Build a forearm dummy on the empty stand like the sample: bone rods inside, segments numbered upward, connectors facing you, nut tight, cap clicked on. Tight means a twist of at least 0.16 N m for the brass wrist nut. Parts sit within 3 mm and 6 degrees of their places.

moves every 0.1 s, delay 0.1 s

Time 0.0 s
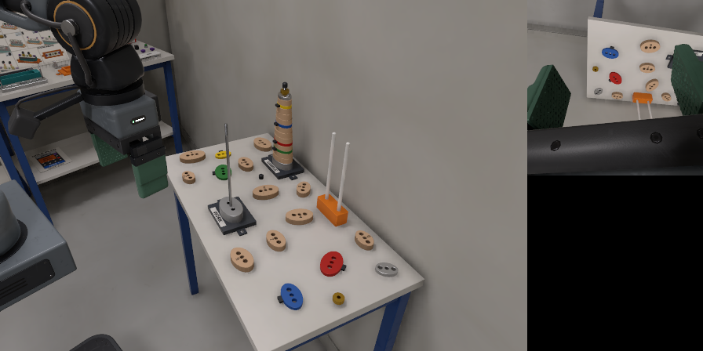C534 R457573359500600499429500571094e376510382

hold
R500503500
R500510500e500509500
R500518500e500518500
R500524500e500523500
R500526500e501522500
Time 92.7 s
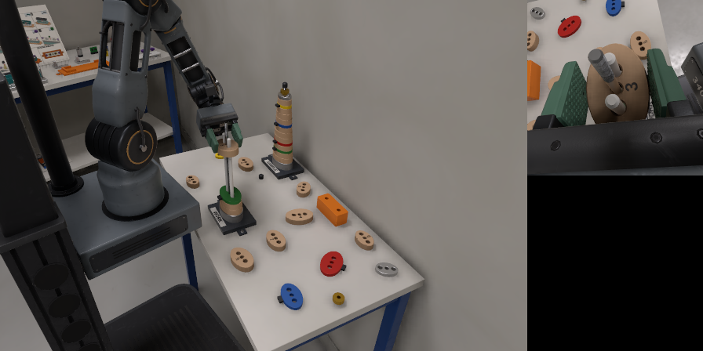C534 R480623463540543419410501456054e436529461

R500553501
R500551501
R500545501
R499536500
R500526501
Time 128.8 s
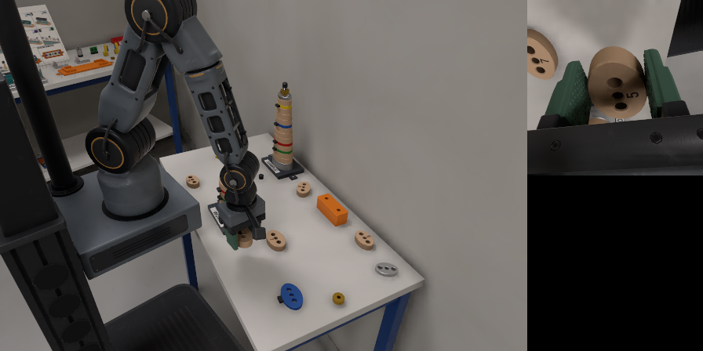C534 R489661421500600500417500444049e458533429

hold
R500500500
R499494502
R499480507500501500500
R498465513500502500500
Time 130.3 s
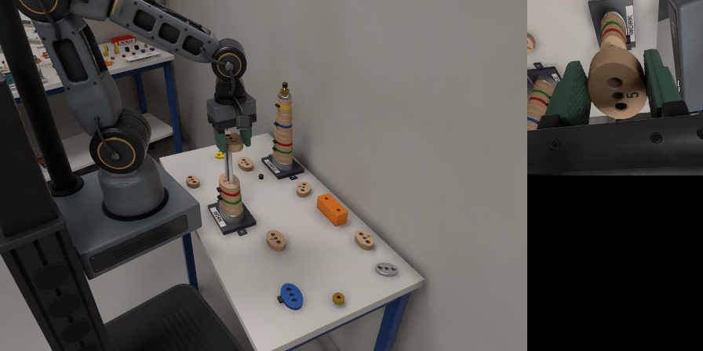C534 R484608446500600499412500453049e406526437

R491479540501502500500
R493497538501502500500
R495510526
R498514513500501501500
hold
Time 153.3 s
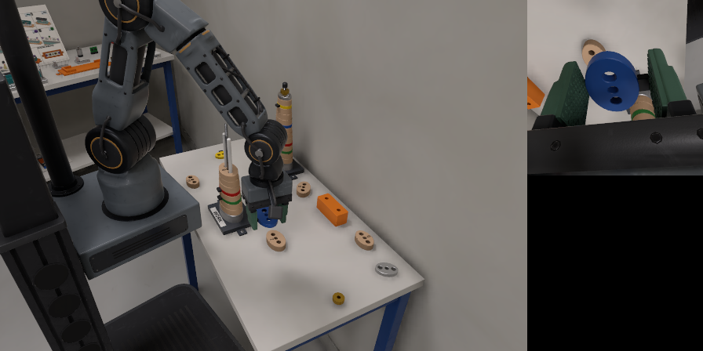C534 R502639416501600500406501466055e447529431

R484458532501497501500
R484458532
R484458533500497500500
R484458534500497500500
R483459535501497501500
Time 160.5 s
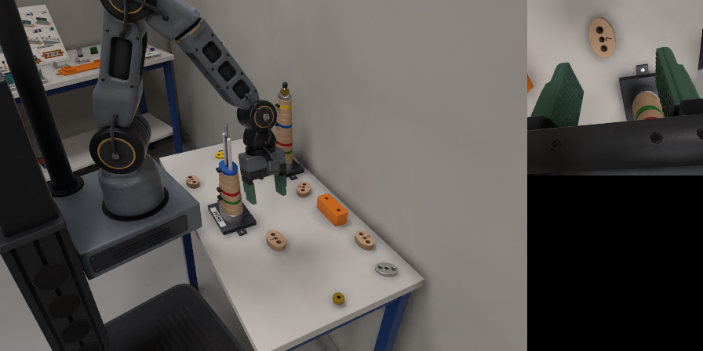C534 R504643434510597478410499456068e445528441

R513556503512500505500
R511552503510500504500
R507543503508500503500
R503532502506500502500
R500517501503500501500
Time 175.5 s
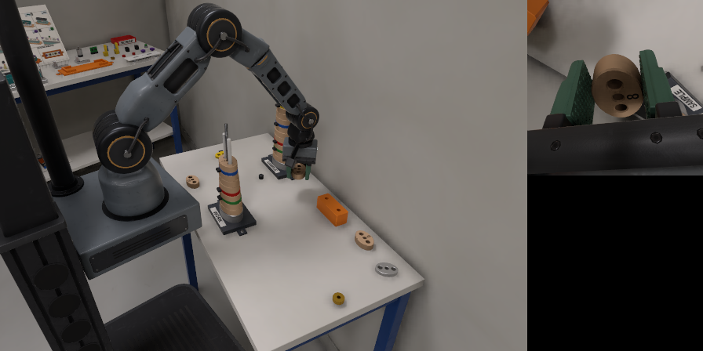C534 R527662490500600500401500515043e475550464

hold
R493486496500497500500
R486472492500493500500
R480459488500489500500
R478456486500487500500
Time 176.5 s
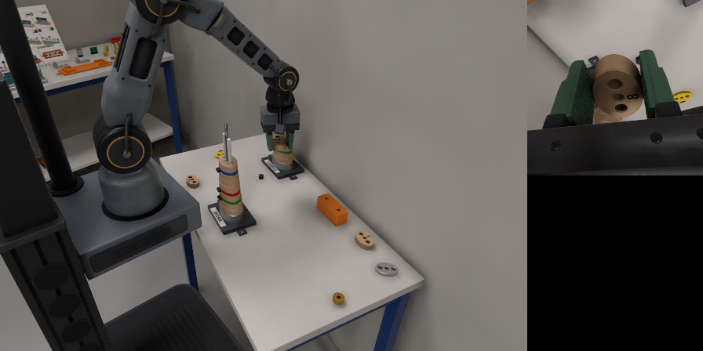C534 R511630481501600500401500483043e451531452

R473453485500486501500
R472455484500487500500
R471455483500488500500
R467460481499490501500
R464467480499493501500
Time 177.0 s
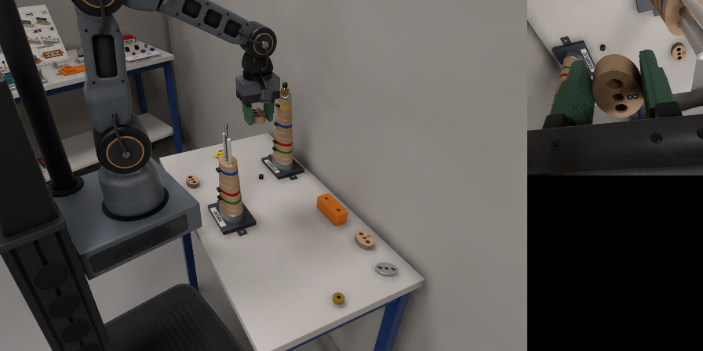C534 R497606472501600501408501460043e427525440

R463484479
R464500480
R476512486
R488515493
R497511498
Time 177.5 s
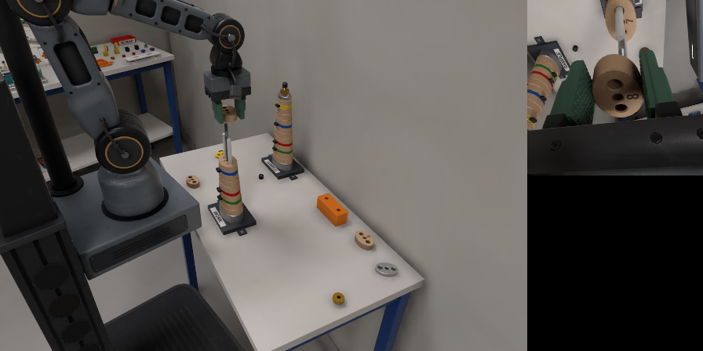C534 R481603463500600500410500457043e406527432

hold
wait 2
R499501500500500500509
R499503499
R499505499500501500500
R500507500
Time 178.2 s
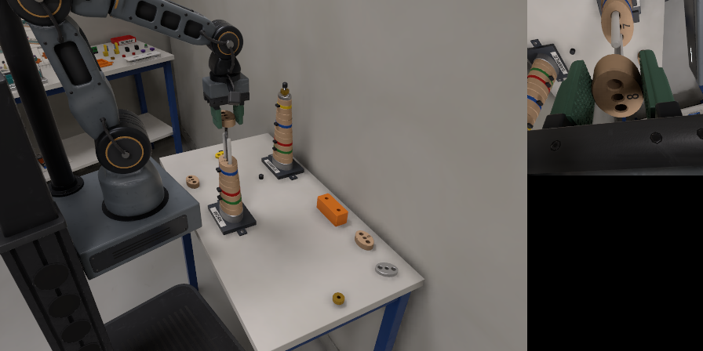C534 R480605463500600500410500457043e406527432

R500509500
R500510500
R500511500499500499500
R500511500497500498500
R500509500493500496500
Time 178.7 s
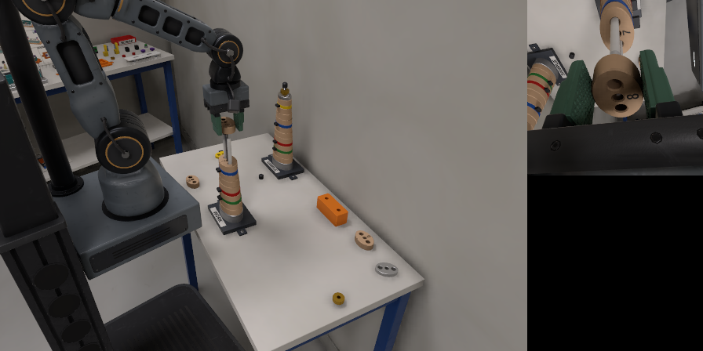C534 R480610463500600499410500457043e408526432

R500507499489500495500
R500506499485500493500
R501507499483500492500
R501509499482500492500
R500509499482500492500
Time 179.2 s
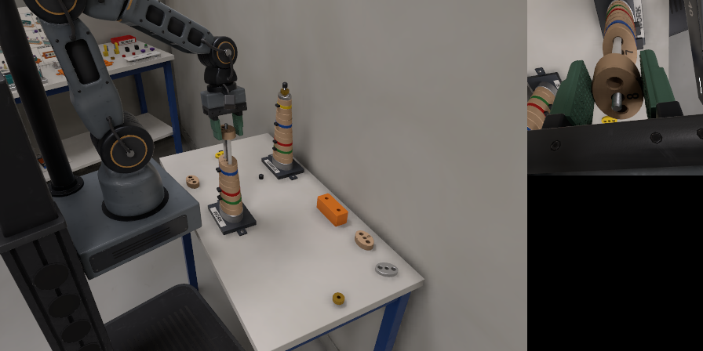C534 R480614463511597478410501457043e412526432

R500507500481500492500
R500505500482500492500
R500503501482500491500
R499501501482500491500
R499499501481500492500
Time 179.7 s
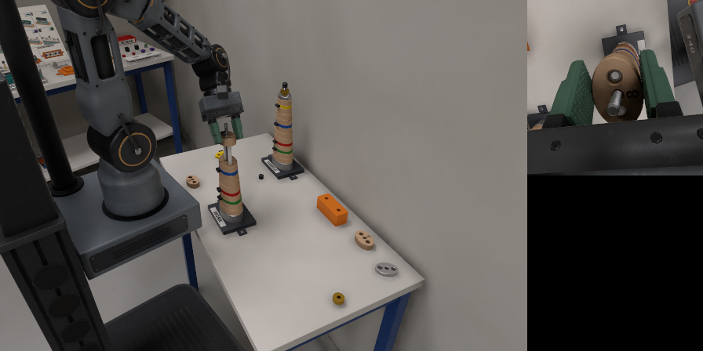C534 R480617462525582449410500457044e422525438

R499498501482501492500
R499498501482500492500
R499501501483500492500
R499510501487500494500
R500521501491500496500
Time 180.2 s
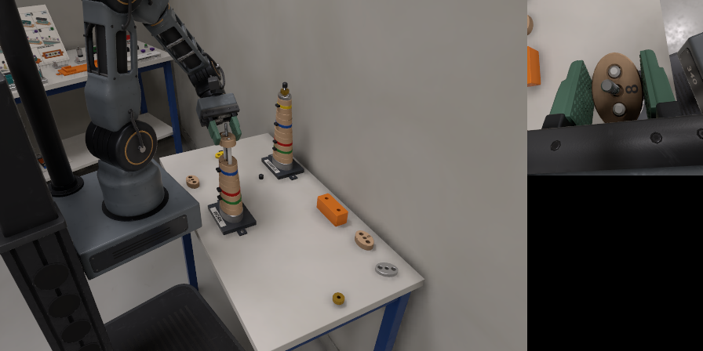C534 R480616463536557426410501457043e431526451

R500525501
R500524501
R499518501
R499513501
R500507501
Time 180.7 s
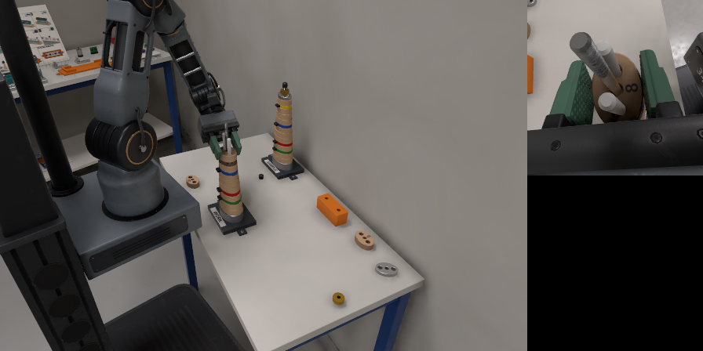C534 R480627463538549421410500457043e438530464

hold
hold
R500500500500501500500
R500500500500501500514
hold
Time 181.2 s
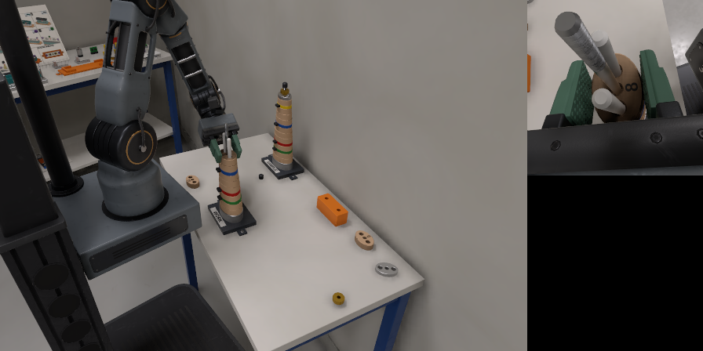C534 R480629463538549422410500457043e439531465

hold
hold
hold
R500500500
R499498501
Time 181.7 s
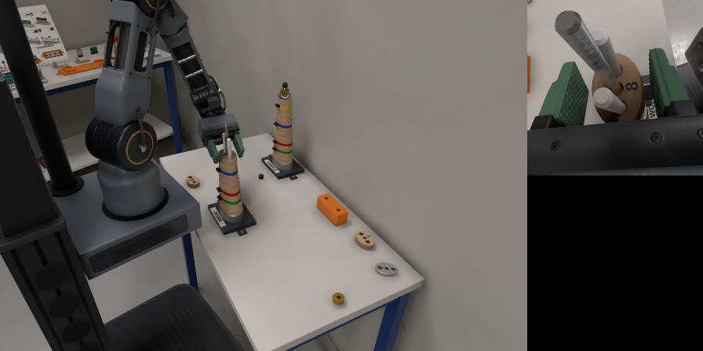C534 R480629463537549421410500457057e439531465

R496490507
R494478511
R496464505
R502455493
R511456478500501501500
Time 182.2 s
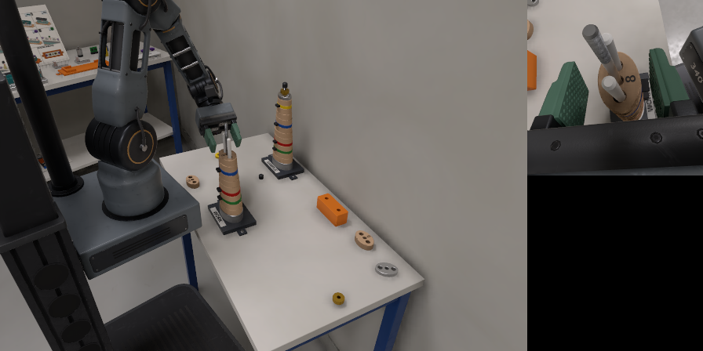C534 R478620466537549422410500457057e434528459

R521462468502502501500
R531471464505501502500
R538480466508501504500
R545490470510501505500
R549500475512501505500
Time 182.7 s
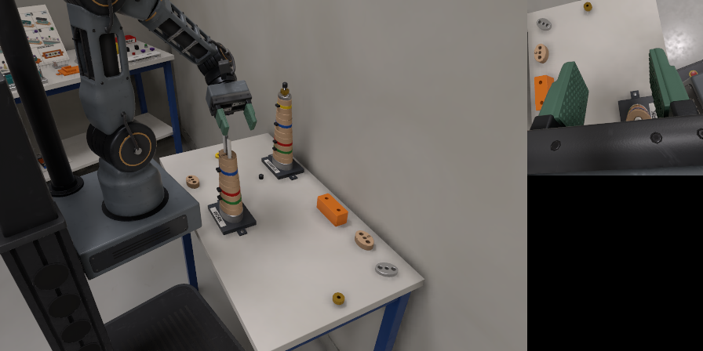C534 R490602451534557425409500459057e424525440

R552509479512500504500
R552517483512500505500
R551524487513500505500
R550529490514501505500
R547533492515501505500
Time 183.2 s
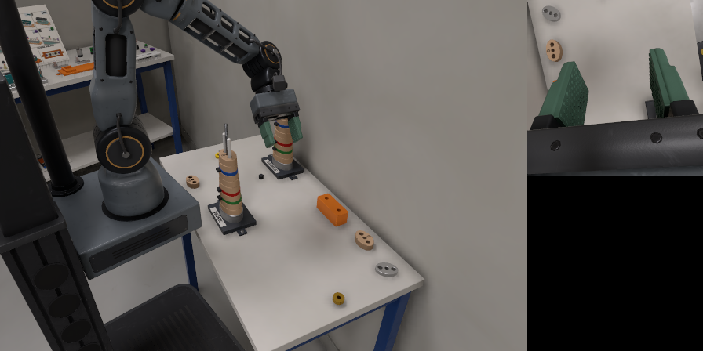C534 R516608441525575439408499461057e436526444

R545537493515500505500
R544540494515500505500
R543543495514500505500
R540544496514500505500
R538546496515501505500
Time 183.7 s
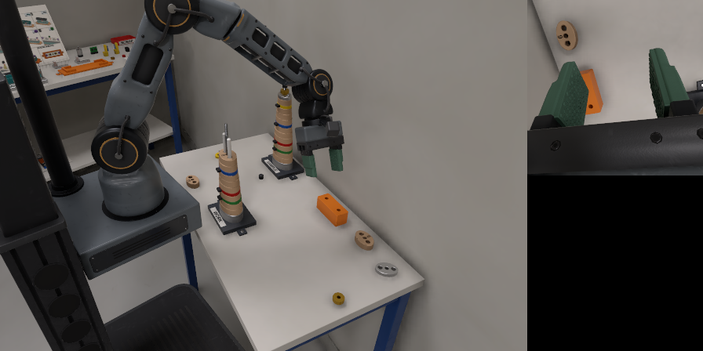C534 R539627438516590460407500462057e461535445

R536546497515501505500
R535548497514501505500
R534550498513500505500
R533550498513500504500
R530549498512501504500
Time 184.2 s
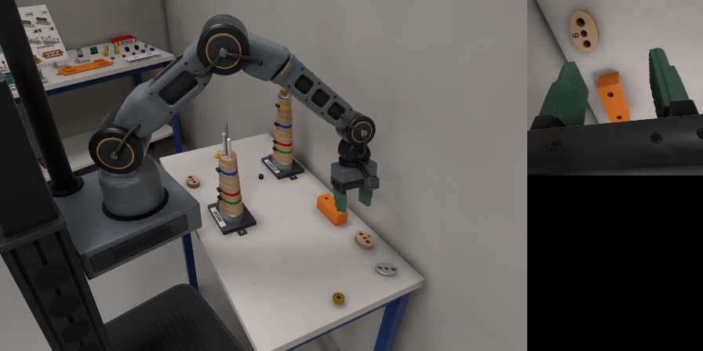C534 R558651436506598483407499464057e484554441

R525546498510501503500
R518540499508500502500
R511531499505500501500
R505517499
hold
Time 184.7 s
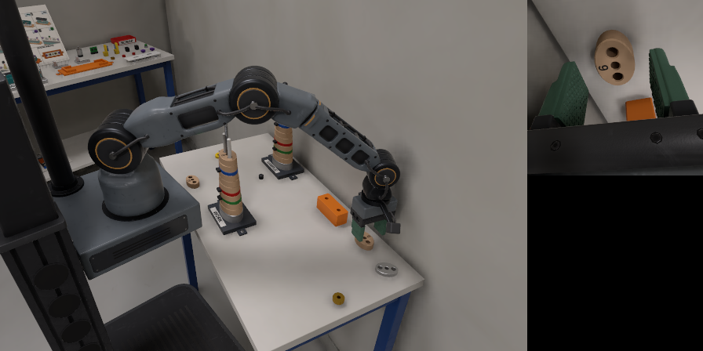C534 R569672436500600499407499464057e497577437

hold
hold
R500506500
R500512501501501500500
R500515501
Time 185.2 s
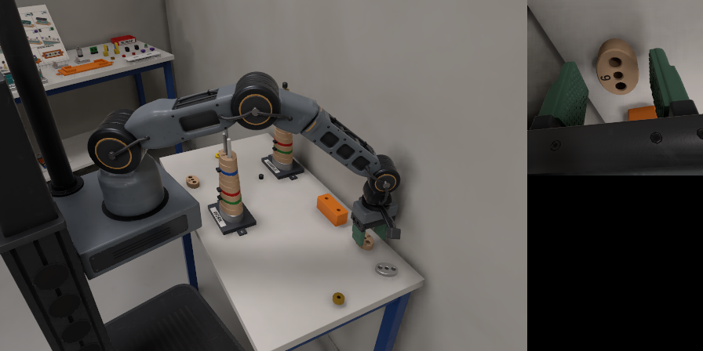C534 R569675436500600500407500464057e498579437

R500513500500500500500
R500511500
R500509501
R500505500
R500501500
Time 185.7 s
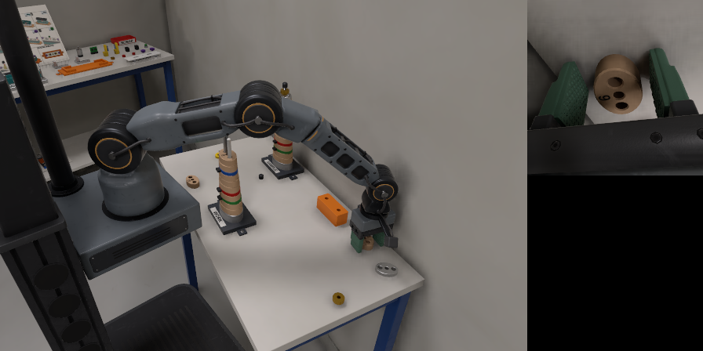C534 R569681436500600500406500465057e499583437

hold
hold
hold
R500500500500500500478
hold
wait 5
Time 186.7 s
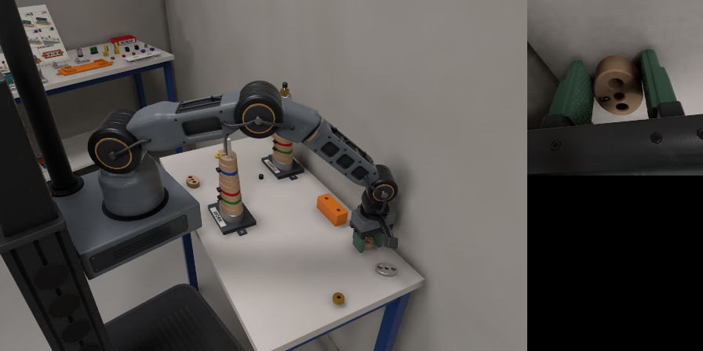C534 R569682436500600500406500465041e499584437

hold
R500498500
R500490500
R499480500500501500500
R495474502500507500500
R489473504500512500500
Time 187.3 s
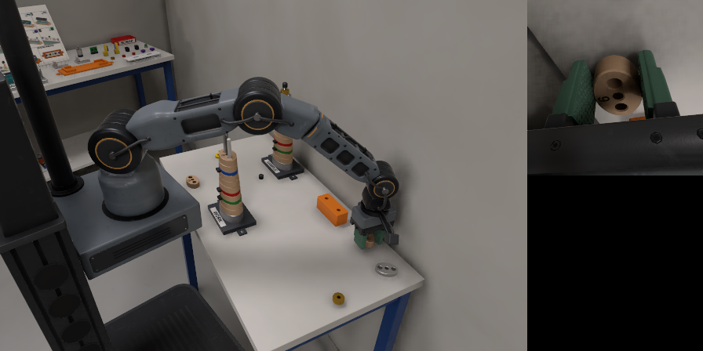C534 R569677436500600500406500465041e498580437

R486473505500515500500
R485473505500515500500
R487478505500514501500
R490483505500511501500
R494490503500507501500
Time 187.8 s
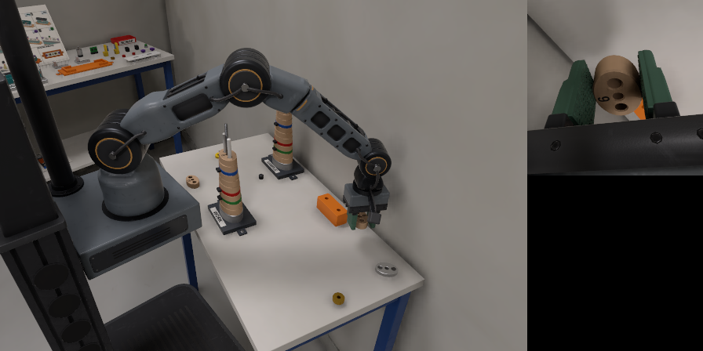C534 R563664438501600500401501489041e492566438

hold
hold
hold
hold
R494492502500505500500
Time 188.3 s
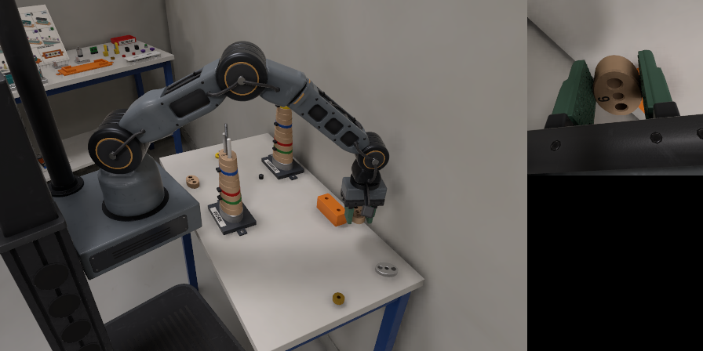C534 R561661439500600500400500495041e491564439

R489483504500511500500
R485476506500516500500
R483474506500519500500
R483474506500520500500
R482473506500520500500
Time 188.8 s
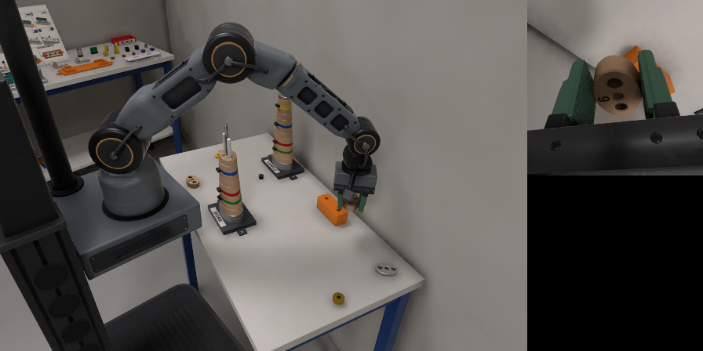C534 R555651442500600500402501521041e485555440

R483475506500519501500
R483475507501519501500
R483475507501520500500
R483476506500520500500
R483477506500519501500
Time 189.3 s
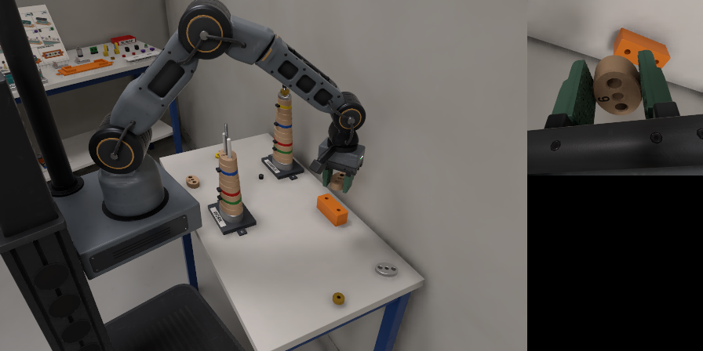C534 R546638445501600500416501554041e474544441

R483477506500519501500
R482477506500520500500
R482477507500520500500
R483478507500520501500
R483478506500520501500
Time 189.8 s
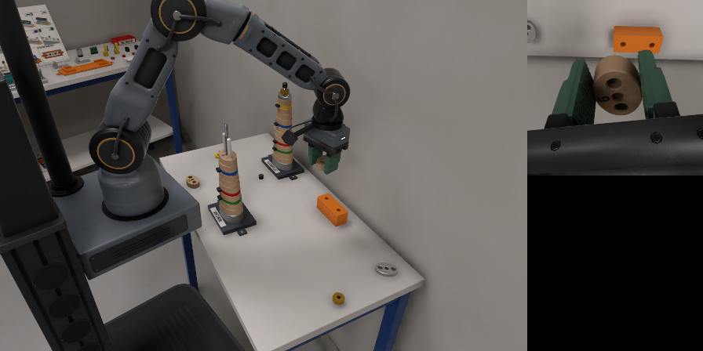C534 R537626448501600500440500580041e463536442

R482479506500519501500
R482479507500519500500
R482479507500520500500
R481479506500520500500
R480480506501520501500
